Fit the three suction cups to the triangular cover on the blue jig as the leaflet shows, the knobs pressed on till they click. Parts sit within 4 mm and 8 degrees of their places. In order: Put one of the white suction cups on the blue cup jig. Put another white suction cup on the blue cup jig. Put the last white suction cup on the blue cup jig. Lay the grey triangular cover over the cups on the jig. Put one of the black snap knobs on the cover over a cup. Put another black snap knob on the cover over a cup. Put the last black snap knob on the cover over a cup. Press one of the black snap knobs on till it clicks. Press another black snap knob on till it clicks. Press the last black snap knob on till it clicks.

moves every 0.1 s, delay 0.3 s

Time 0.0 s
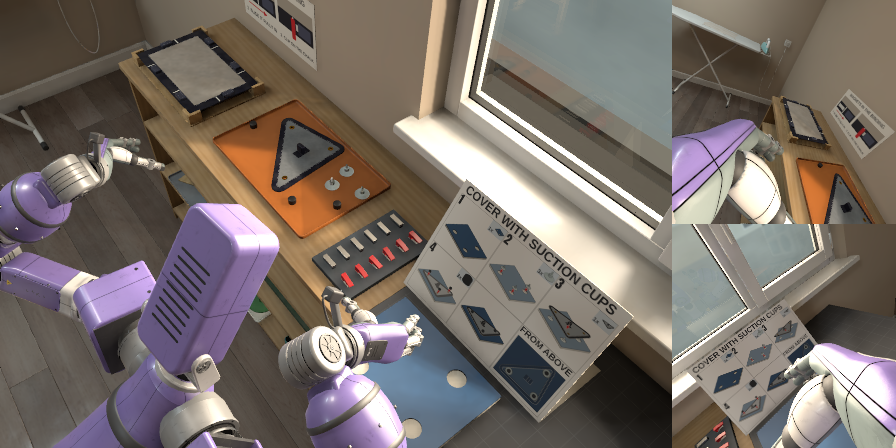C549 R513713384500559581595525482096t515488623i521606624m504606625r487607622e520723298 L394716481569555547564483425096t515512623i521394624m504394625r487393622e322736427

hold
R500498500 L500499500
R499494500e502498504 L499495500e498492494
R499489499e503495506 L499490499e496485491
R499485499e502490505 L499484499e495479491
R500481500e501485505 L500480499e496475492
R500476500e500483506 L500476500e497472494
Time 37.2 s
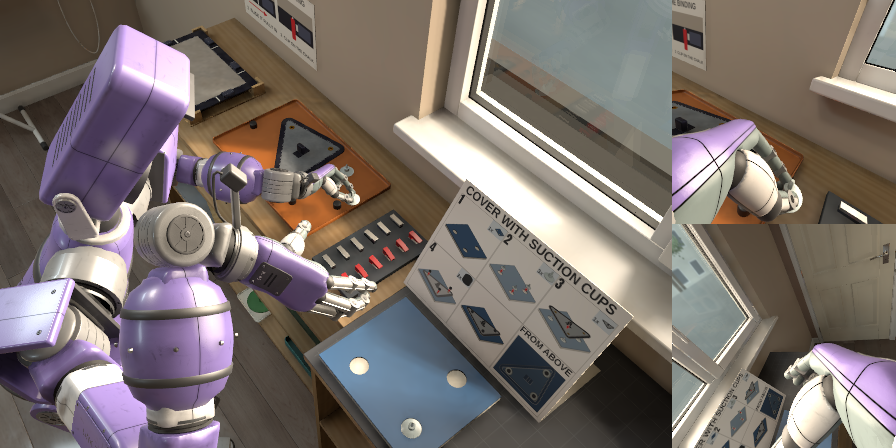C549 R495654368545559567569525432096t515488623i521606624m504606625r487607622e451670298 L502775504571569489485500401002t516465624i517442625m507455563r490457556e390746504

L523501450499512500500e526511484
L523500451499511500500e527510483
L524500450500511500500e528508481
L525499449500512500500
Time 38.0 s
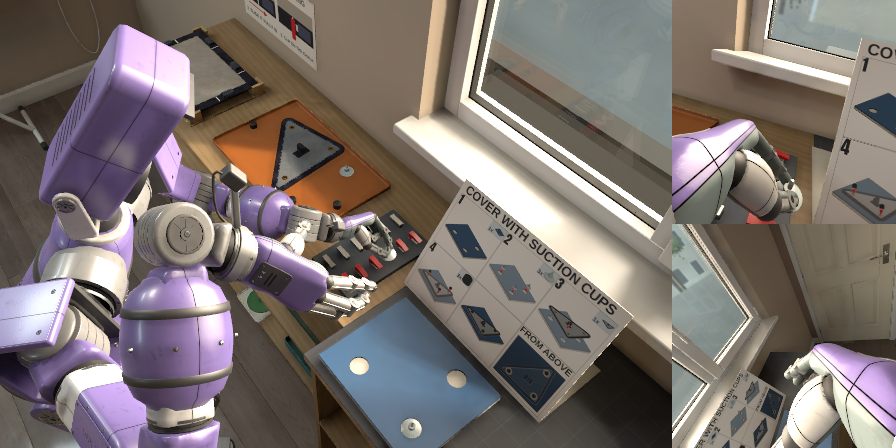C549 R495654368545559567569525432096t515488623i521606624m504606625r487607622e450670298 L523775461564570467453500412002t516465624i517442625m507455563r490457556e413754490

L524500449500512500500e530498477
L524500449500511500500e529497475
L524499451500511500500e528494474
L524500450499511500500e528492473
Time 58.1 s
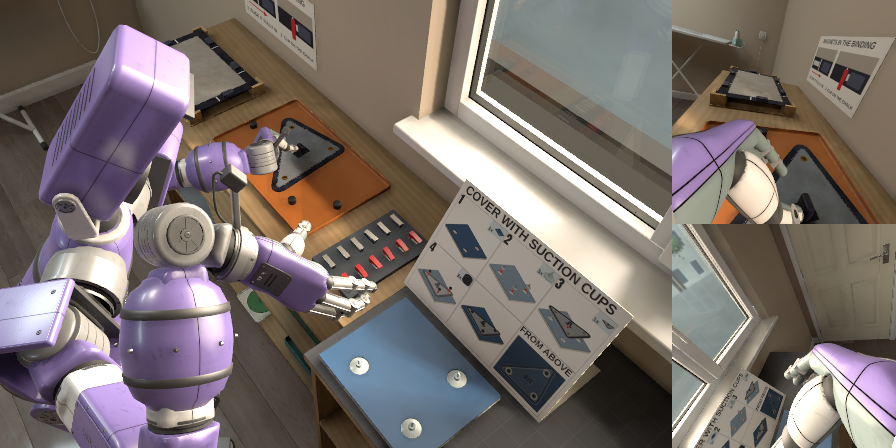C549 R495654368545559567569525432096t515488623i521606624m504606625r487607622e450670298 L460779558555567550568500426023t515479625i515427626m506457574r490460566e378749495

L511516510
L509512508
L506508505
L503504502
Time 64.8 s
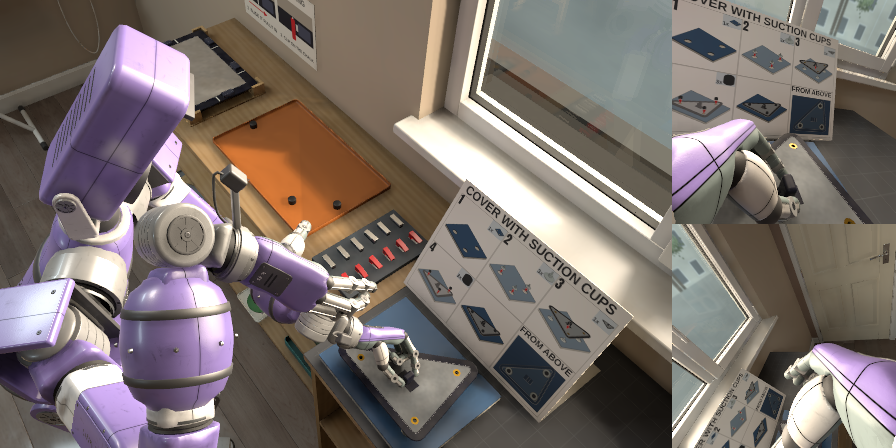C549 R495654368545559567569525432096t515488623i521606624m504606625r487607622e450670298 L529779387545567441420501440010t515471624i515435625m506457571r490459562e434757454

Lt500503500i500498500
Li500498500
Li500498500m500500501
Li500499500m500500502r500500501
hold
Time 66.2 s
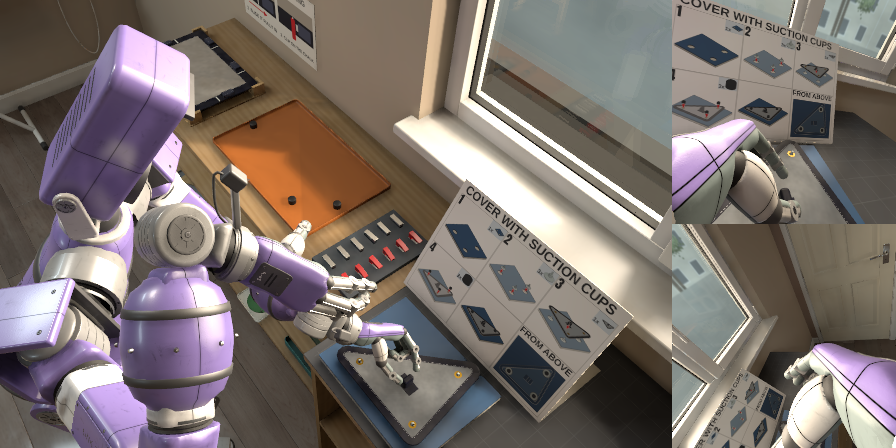C549 R495654368545559567569525432096t515488623i521606624m504606625r487607622e450670298 L528776389546567442421501439017t515476624i515430626m506457574r490460566e434757454

L481497552500490500500e475504531
L481500553500490500500e474502531
L481500554501489501500e473500530
L481500552501489501500e474498529
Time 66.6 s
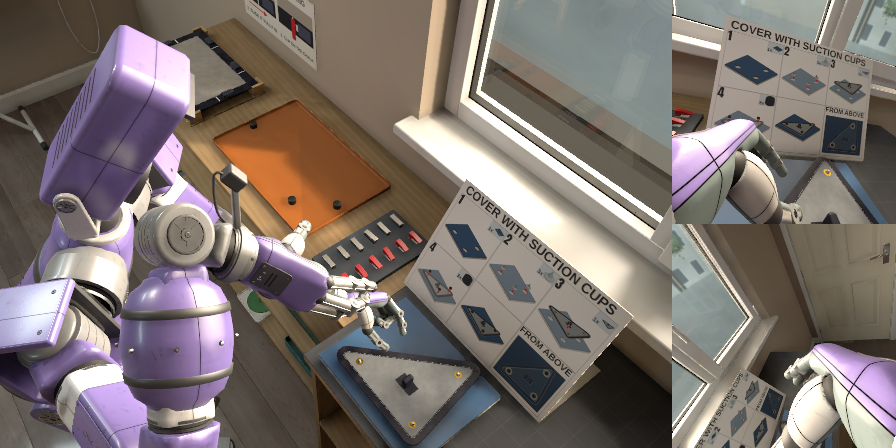C549 R495654368545559567569525432096t515488623i521606624m504606625r487607622e451670298 L521771407552567448429500430021t515478624i515428626m506457574r490460566e428759464

L481500552500490500500e473496529
L481501552500490500500e473494529
L481501553501490500500e472491529
L481500553501490501500e473489528
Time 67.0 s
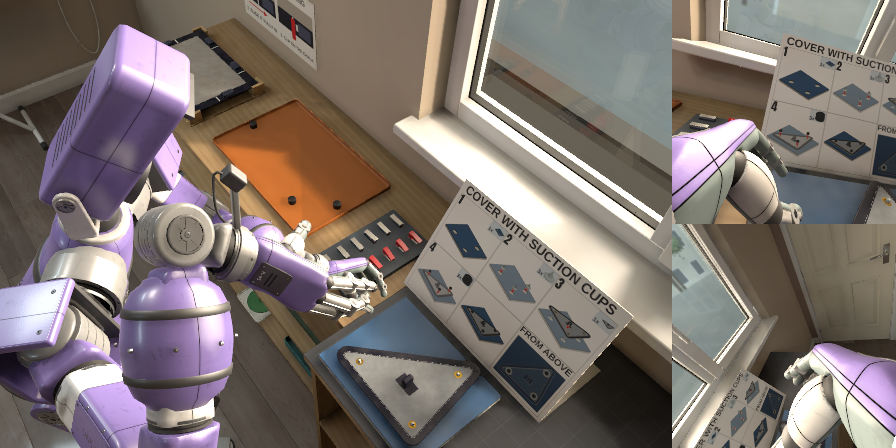C549 R495654368545559567569525432096t515488623i521606624m504606625r487607622e450670298 L513771430559568456440500420021t515478624i515428626m506457574r490460566e417759477

L481500552500490501500e474487527
L481500552500489500500e473485527
L481500552500489500500e473483525
L482500552501490501500e474481523
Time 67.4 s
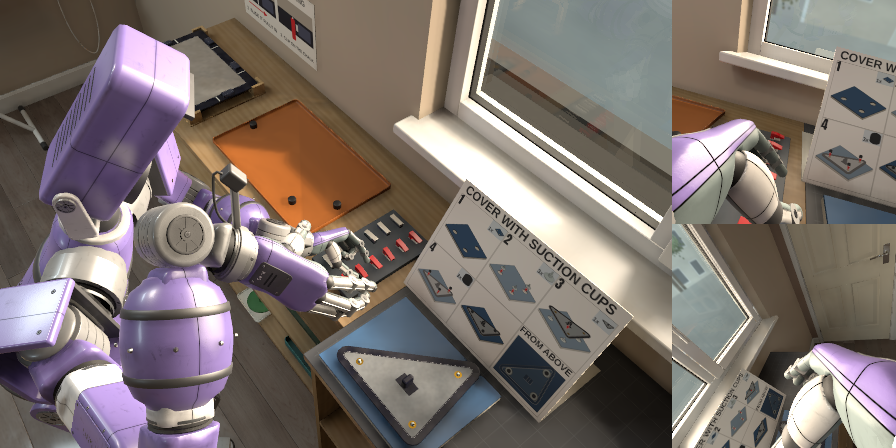C549 R495654368545559567569525432096t515488623i521606624m504606625r487607622e450670298 L505771452564569465452500412021t515478624i515428626m506457574r490460566e405756489

L482501552501490501500e475479522
L482501551500490500500e475478521
L481502551500490500500e475478518
L481503552501489501500e476479515
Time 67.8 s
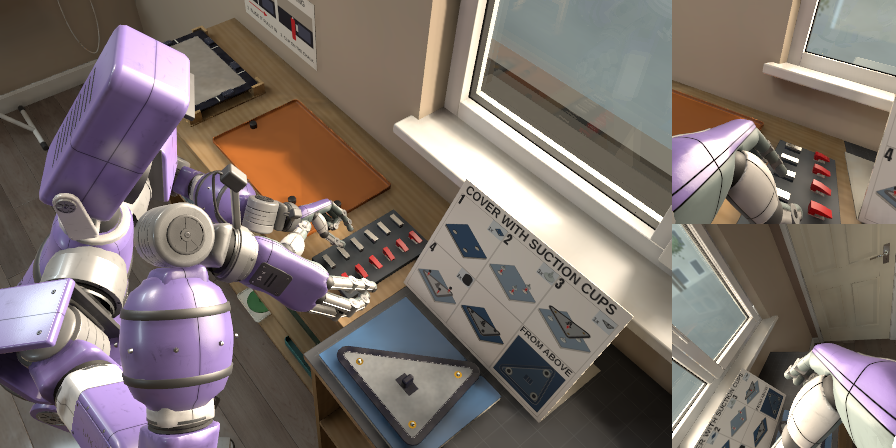C549 R495654368545559567569525432096t515488623i521606624m504606625r487607622e451670298 L497771475568569475466500406021t515478624i515428626m506457574r490460566e393749500

L481506552501489501500e477481511
L482510550500490501500e478484507
L485513542500492500500e482490502
L488515535500493500500e487495499
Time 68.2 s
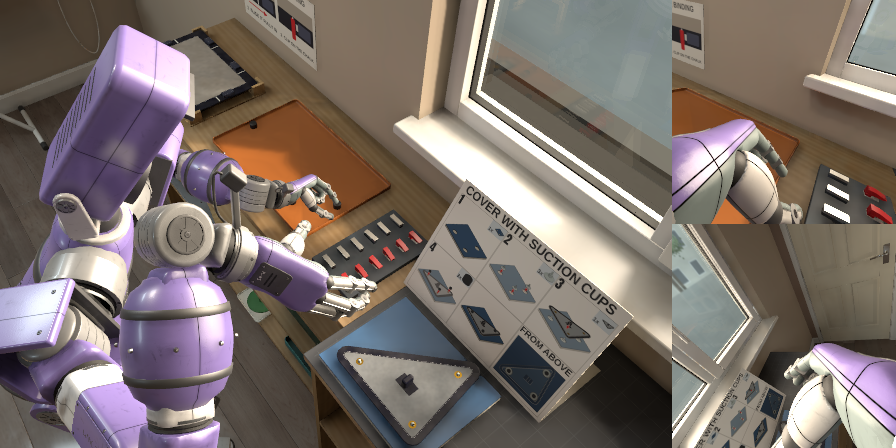C549 R495654368545559567569525432096t515488623i521606624m504606625r487607622e451670298 L489772496571569485480500402021t515478624i515428626m506457574r490460566e382739508

L492516522501495500500e493501496
L495514512501497500500
L498509504
hold
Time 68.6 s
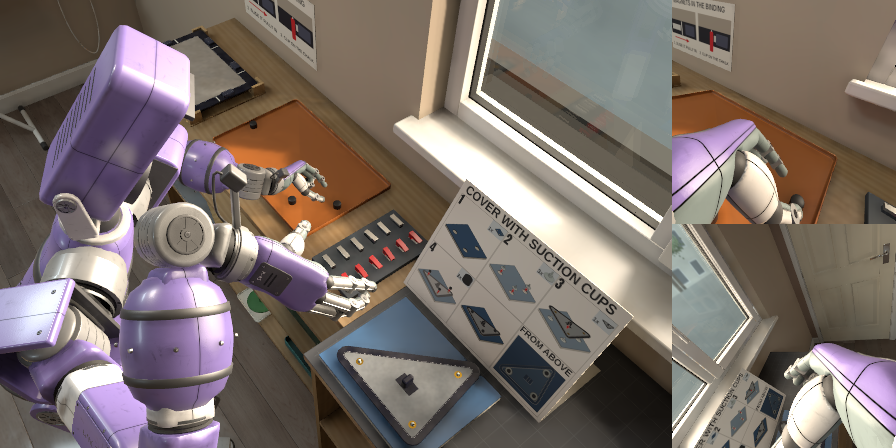C549 R495654368545559567569525432096t515488623i521606624m504606625r487607622e451670298 L483778513572569493490499400021t515478624i515428626m506457574r490460566e375734510

L500500500
hold
L501500500
L504503499
L508508499
L512513498
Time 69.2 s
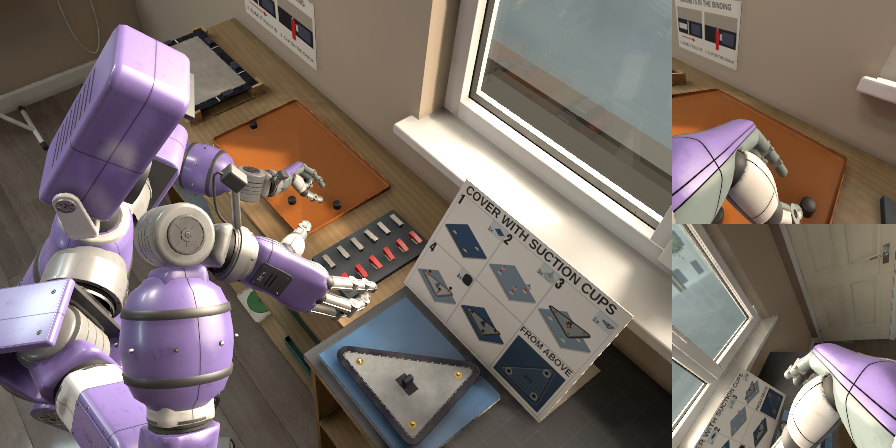C549 R495654368545559567569525432096t515488623i521606624m504606625r487607622e450670298 L482781515572569495492500400021t515478624i515428626m506457574r490460566e374735508

L515516498
L515517498499500501500
L514516498e515510496
L511512499e512507497
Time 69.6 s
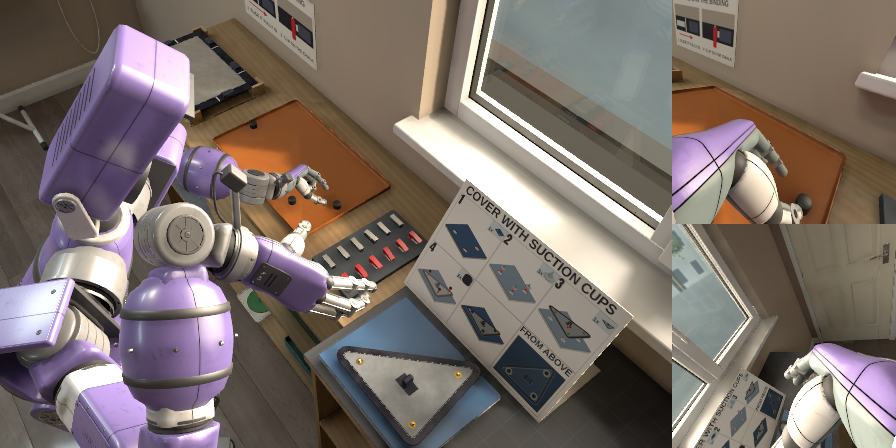C549 R495654368545559567569525432096t515488623i521606624m504606625r487607622e450670298 L485784515572569495492500400021t515478624i515428626m506457574r490460566e376738507

L508508500e508505497
L504504500e504503498
Le501501499
hold
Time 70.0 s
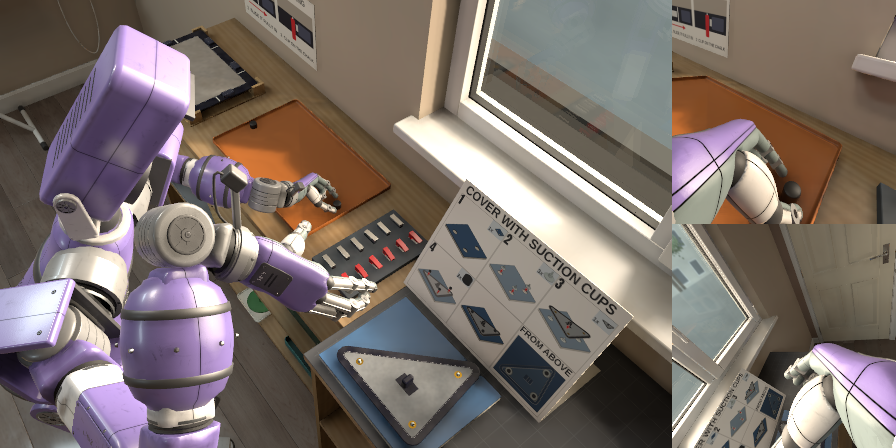C549 R495654368545559567569525432096t515488623i521606624m504606625r487607622e451670298 L491791514571570494492499400021t515478624i515428626m506457574r490460566e382743505

Lt500497500i500504500
Lt500495500i500506500
Lt500495500
Lt500495500i500506500
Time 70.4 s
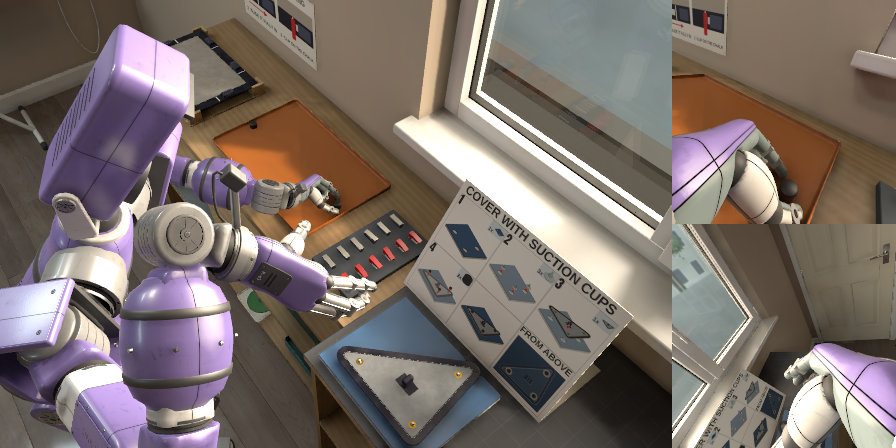C549 R495654368545559567569525432096t515488623i521606624m504606625r487607622e450670298 L492791514571570494492499400021t515478624i515428626m506457574r490460566e383743504

Lt500496500i500506500
Lt499496500i500506500
Lt500496500i501507500
Lt500498500i500504499
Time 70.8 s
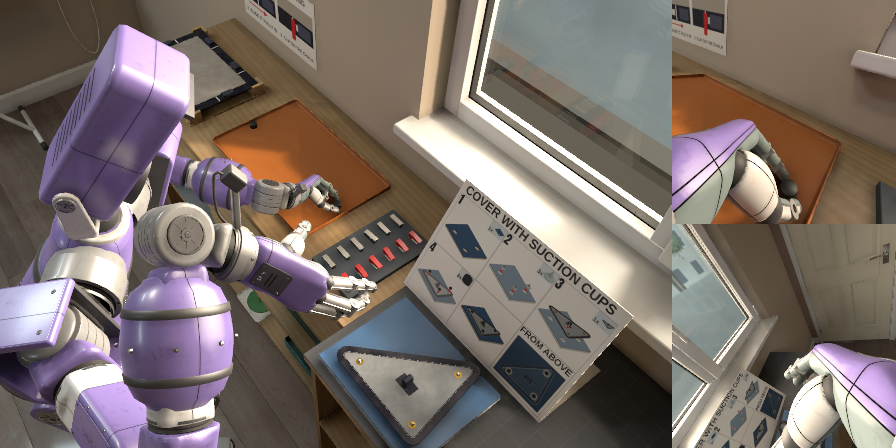C549 R495654368545559567569525432096t515488623i521606624m504606625r487607622e450670298 L492791514571570494492499400012t515473624i515434626m506457574r490460566e383743504

Lt500494498i501507497m500500499r500500499
Lt500492497i501509496m500500497r500500497
Lt500494498i501505498
Li500504499m500500497r500500497
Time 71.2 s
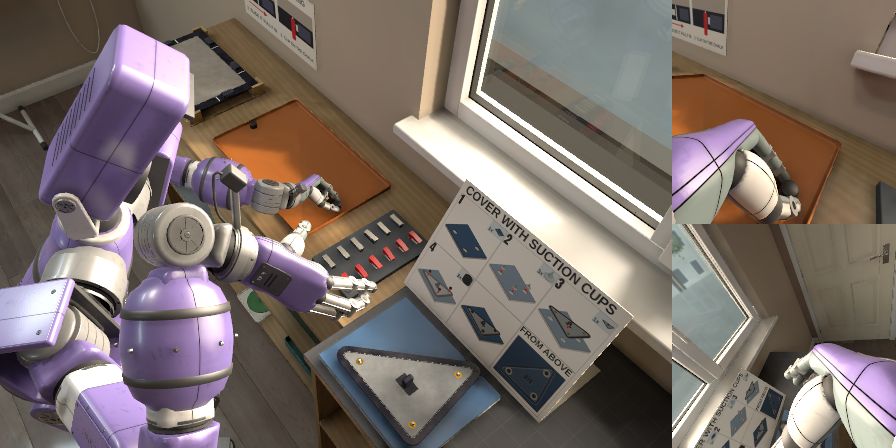C549 R495654368545559567569525432096t515488623i521606624m504606625r487607622e450670298 L492791514571570494492499400009t515472625i515438626m506457574r490460566e383743504

Lm500500497r500500497
Lm500500497
hold
L500498500m500500497r500499498
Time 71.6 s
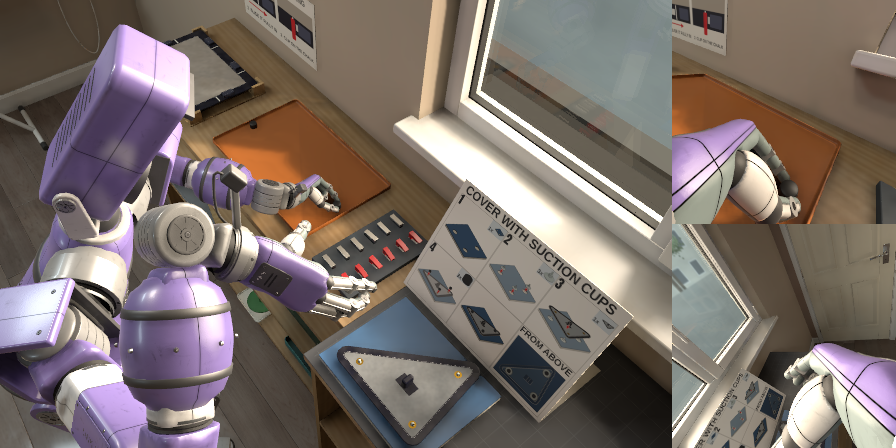C549 R495654368545559567569525432096t515488623i521606624m504606625r487607622e450670298 L492792514571570494492499400009t515472624i515439625m506457571r490460563e383743504

L500491500
L501482498500501500500
L503472489500504500500e501489511
L506467480500507500500e504487513
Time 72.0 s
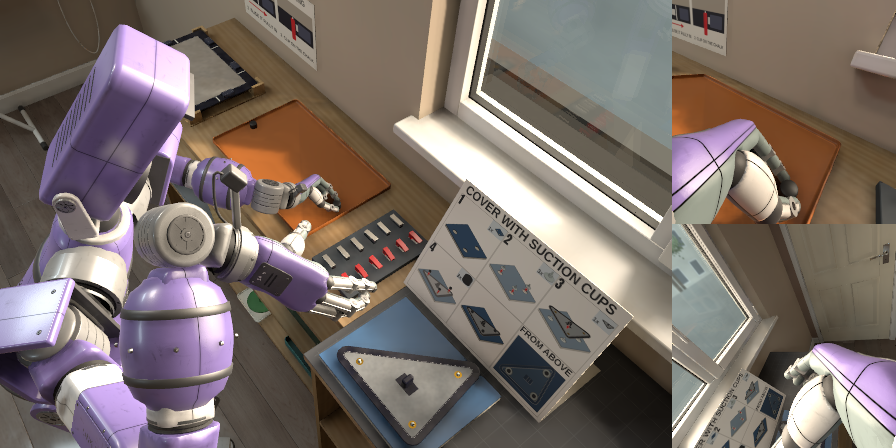C549 R495654368545559567569525432096t515488623i521606624m504606625r487607622e450670298 L492791514571570494492499400009t515471624i515439625m506456568r490459560e383743504

L510471468500511500500e508489512
L514475457500515500500e512493509
L515484450500518500500i501505499e515498505
L516491448500519500500e517502501
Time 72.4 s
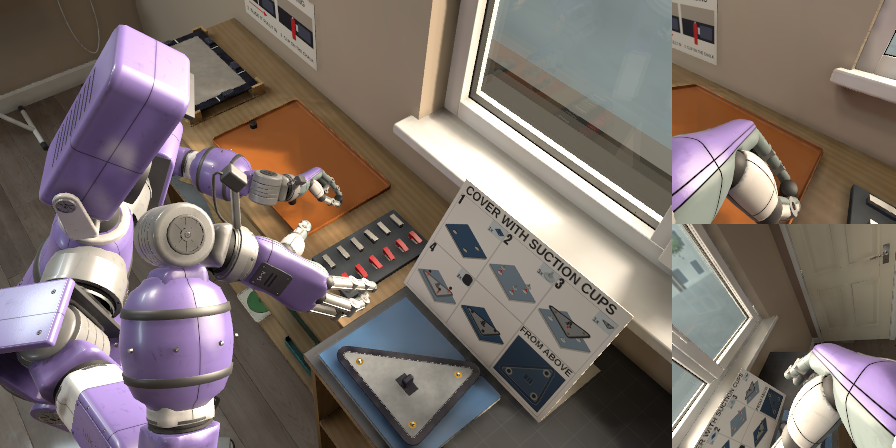C549 R495654368545559567569525432096t515488623i521606624m504606625r487607622e450670298 L494780508571570489486499401009t515471624i515439625m506456567r490459559e384739508

L516497448500519500500t501493498i501506498m500499499e519505498
L516499448499519499500t501492498i501508498m500499498r500499499e520507496
L516500447499520500500t501491498r500499498
L516500447499520500500t501490497i501510497m500500498
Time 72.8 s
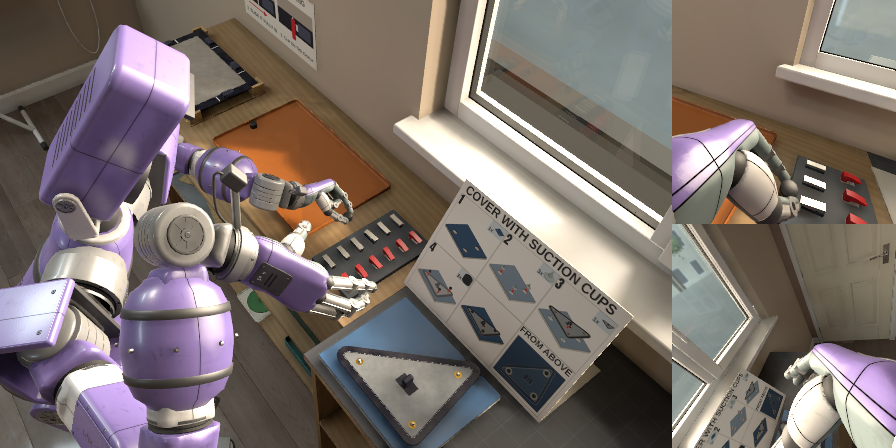C549 R495654368545559567569525432096t515488623i521606624m504606625r487607622e451670298 L500774487566570472461500408009t515471624i516438626m506456567r490459559e390738510

L517499448500519500500t501488497m500500498r500499498
L517500446500519500500t501489497i502511496e529508489
L517500447500519500500e531506489
L517500446499520500500i502510497r500500499e532505487
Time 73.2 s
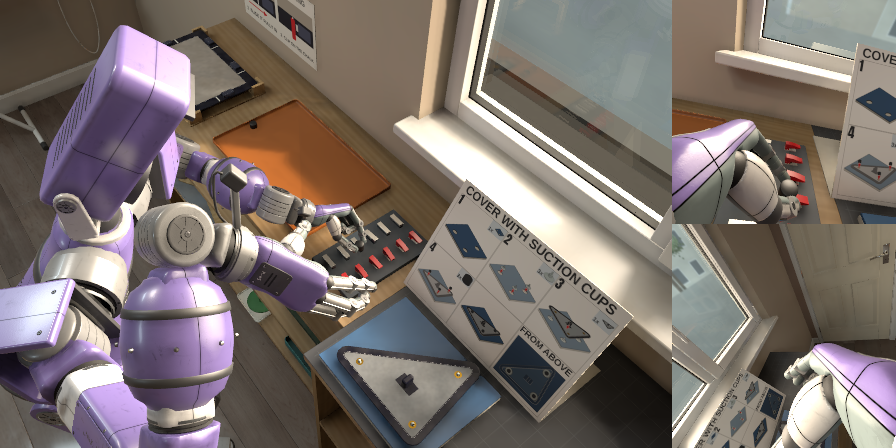C549 R495654368545559567569525432096t515488623i521606624m504606625r487607622e451670299 L507774464555570455437499422009t515471624i515439625m506455565r490458557e399742508

L517500446499520500500e533505485
L517500447499519500500e535503483
L517500446500519500500e537501481
L518500446500519500500e538498479
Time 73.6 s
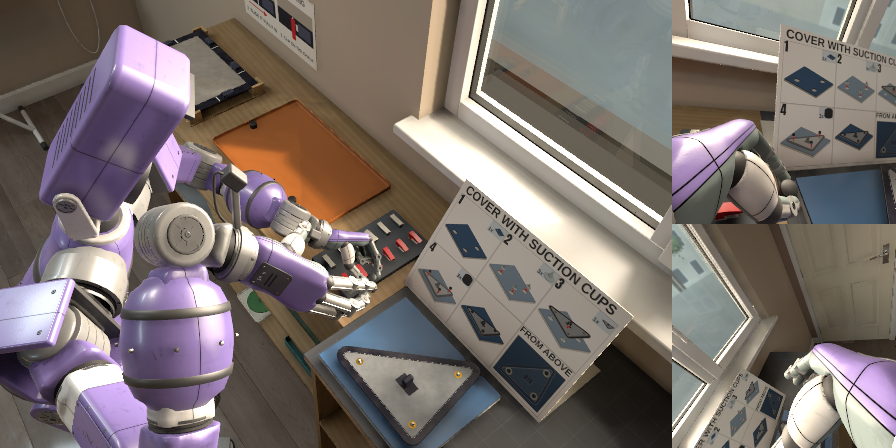C549 R495654368545559567569525432096t515488623i521606624m504606625r487607622e451670298 L513774441541570441418499442008t515471624i516439625m506455563r490457556e412745502

L518500446500520500500e539496477
L517500447499519500500e539494476
L517500447499518500500e540490474
L518500446500519500500
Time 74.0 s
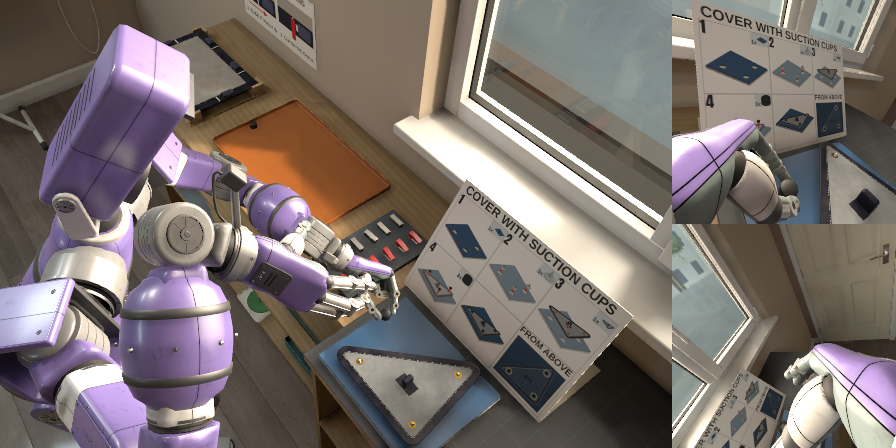C549 R495654368545559567569525432096t515488623i521606624m504606625r487607622e450670298 L520774418523570433406500467008t515471624i516439625m506455563r490457556e427746495

L518501446500519500500
L516504448500518500500
L514507454499516500500
L513509462500513500500
